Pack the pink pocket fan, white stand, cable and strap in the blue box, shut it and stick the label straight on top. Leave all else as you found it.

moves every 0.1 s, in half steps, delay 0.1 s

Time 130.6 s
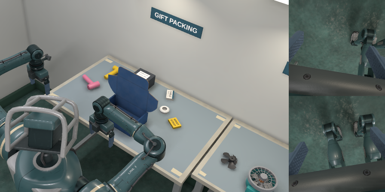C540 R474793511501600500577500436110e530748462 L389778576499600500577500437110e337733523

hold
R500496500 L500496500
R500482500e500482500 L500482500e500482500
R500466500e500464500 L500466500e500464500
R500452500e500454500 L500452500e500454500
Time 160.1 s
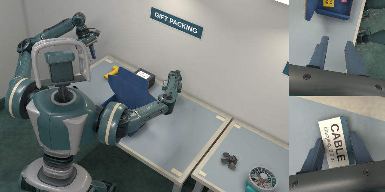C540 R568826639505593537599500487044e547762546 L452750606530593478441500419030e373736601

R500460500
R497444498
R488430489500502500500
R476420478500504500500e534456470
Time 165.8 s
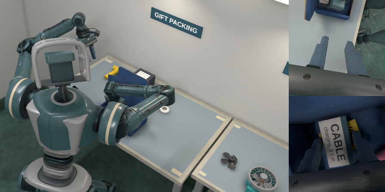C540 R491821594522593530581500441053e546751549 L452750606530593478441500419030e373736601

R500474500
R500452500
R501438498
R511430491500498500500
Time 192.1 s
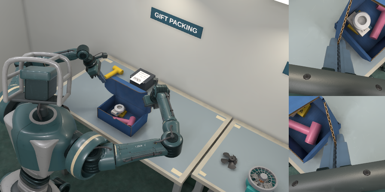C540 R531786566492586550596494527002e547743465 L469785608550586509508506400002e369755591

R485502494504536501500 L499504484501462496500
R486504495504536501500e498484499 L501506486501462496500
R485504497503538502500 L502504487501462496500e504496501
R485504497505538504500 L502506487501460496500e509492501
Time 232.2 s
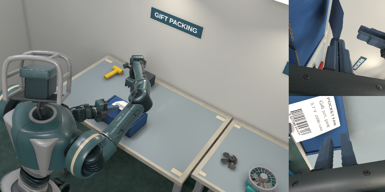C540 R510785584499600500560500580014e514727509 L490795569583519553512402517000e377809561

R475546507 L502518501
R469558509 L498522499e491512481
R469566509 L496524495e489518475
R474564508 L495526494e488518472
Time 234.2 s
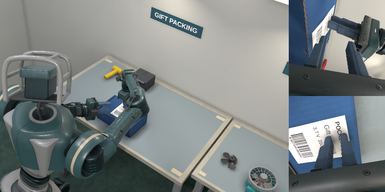C540 R501808585500600500560500580014e513738512 L477795574585523547516403519040e360804564

R480486473e517472483 L467456555495514506500e446418557
R478498469e517478483 L464460560493518510500e441402554
R483512475e513490489 L467474553492522514500e440394545
R490520483 L467490543493524520530
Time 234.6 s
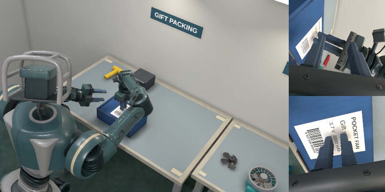C540 R497807579500600500560500580014e517734509 L470788586588531535525405520040e348784576

R493520493 L465500529492524524500
R497514498 L457504518494524525500
L451504509496524526500
R497512498 L448504507497524525500
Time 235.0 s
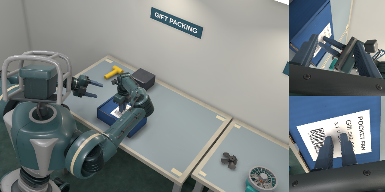C540 R497809578500600501560499580014e517734509 L462788590586546521543411518068e341770579

R496506495 L459502502498518520500
R495500494 L470500501498512513500
R489490487 L484500498500506507500
R485484479
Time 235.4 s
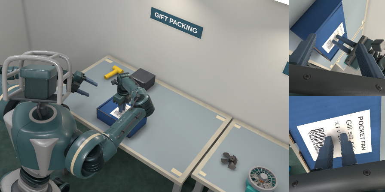C540 R495808577500600500560500580014e518733508 L454788591582557510555418513070e334760577

R480488473
R478500469
R483512475
R489520485
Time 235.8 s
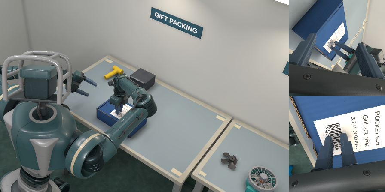C540 R492807572499600500560500580014e520731506 L454788591581557510556418513070e334760577

R493520493e499502502
R497512498
R497512498
R498510496
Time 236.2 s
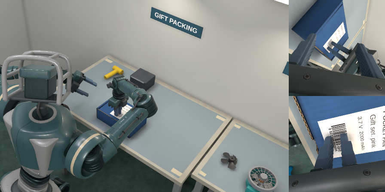C540 R491809571500600501560499580014e520730505 L454788591582557511556418513070e334760577

R498500496
R502484494
R511458488
R521434481500500500540
R529426474500500500540e520454462
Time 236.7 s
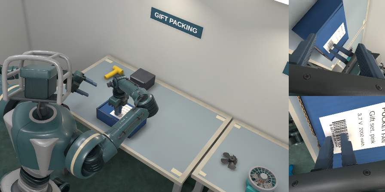C540 R492803569499600500560500580014e523727502 L454788591581557510556418513070e334760577

R534426470500500500540
R539428466500500500540
R540434465499500502537
R534446470
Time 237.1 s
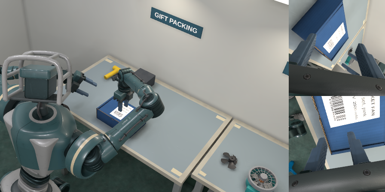C540 R498789563500600501560500580041e526720494 L454788591582557510556418513070e334760577

R522464479 L500500500
R510482490
hold
hold
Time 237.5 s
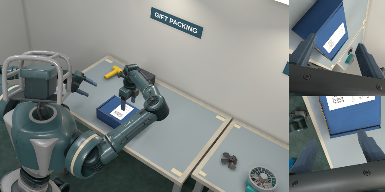C540 R503781558499600500560500580069e530717488 L454788591581557511556418513070e334760577

hold
hold
hold
hold
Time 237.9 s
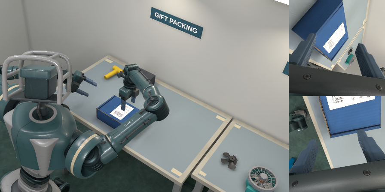C540 R504781558499600500560501580069e530717488 L454788591581557511556418513070e334760577

hold
hold
hold
hold
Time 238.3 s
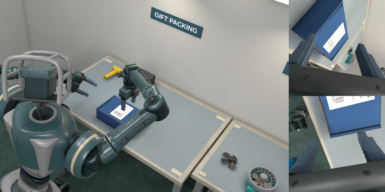C540 R504781558499600500560501580069e530717488 L454788591581557511556418513070e334760577

done
